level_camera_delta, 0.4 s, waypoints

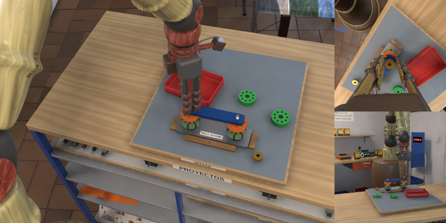R -15 735 622, 0 100 1, -32 0 95, 33. Camera 868, -7 78 62, 100 9 0

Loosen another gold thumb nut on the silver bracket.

R500500500500615500500
